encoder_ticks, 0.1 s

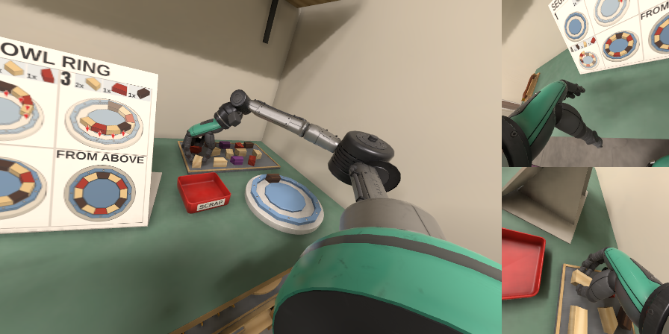R joints -34 108 55 84 124 -63 -41, 590 -384 39, 0 0 -100, 71 70 0, 24, tips 15 26 124, 24 65 126, 6 65 126, -10 40 66, -21 39 59. L joints 94 50 -40 137 72 -116 69, 433 148 124, 0 0 -100, -100 0 0, 96, tips 15 12 123, 21 -106 124, 4 -106 125, -13 -107 122, -28 -104 102. Torso joints 111. Base. Head -52 18. Camera 200 -74 314, 45 -75 -48, -75 -61 25
1657,3276,2678,3007,3458,1330,1585,24,15,26,124,24,65,126,6,65,126,-10,40,66,-21,39,59,3117,2617,1594,3606,2868,734,2832,96,15,12,123,21,-106,124,4,-106,125,-13,-107,122,-28,-104,102,111,0,0,2048,1453,2254

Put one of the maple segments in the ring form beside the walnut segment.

1665,3279,2680,3003,3459,1320,1589,7,16,38,121,23,58,124,6,59,123,-10,40,63,-21,39,56,3117,2617,1594,3607,2869,733,2832,96,15,12,123,21,-106,124,4,-106,125,-13,-107,122,-28,-104,102,111,0,0,2048,1453,2254
